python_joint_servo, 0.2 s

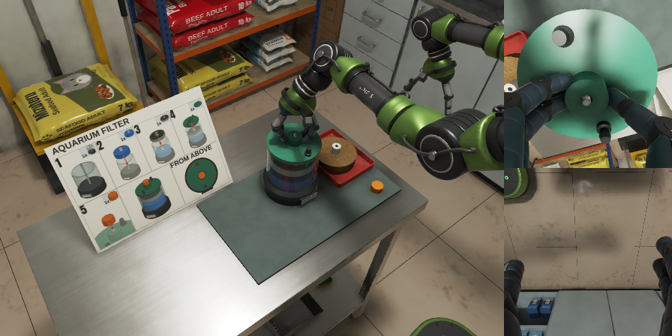R joints 9 41 36 -6 -116 -9, 606 -312 138, 0 0 -100, 100 0 0, 126, tips 0 -75 146, 12 74 147, -12 74 147. L joints -11 36 55 -38 -78 -107, 706 171 203, -1 0 -100, 52 85 0, 31, tips 0 24 145, 12 -24 147, -12 -24 146. Torso joints 845. Base. Camera 165 779 966, 51 -44 -74, -65 -76 0
right.servo_j([0.151, 0.716, 0.623, -0.109, -2.025, -0.164])
right.gripper.move(0.126)
right.move_thumb(0.000, -0.075, 0.146)
right.move_index(0.012, 0.074, 0.147)
right.move_middle(-0.012, 0.074, 0.147)
left.servo_j([-0.185, 0.635, 0.962, -0.661, -1.363, -1.871])
left.gripper.move(0.031)
left.move_thumb(0.000, 0.024, 0.145)
left.move_index(0.012, -0.024, 0.147)
left.move_middle(-0.012, -0.024, 0.146)
torso.move(0.845)
base.move(0.000, 0.000, 0.000)

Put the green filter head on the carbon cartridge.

right.servo_j([0.152, 0.714, 0.627, -0.109, -2.027, -0.165])
left.servo_j([-0.185, 0.633, 0.947, -0.664, -1.348, -1.859])
left.gripper.move(0.016)
left.move_thumb(0.000, 0.017, 0.143)
left.move_index(0.012, -0.018, 0.145)
left.move_middle(-0.012, -0.019, 0.145)
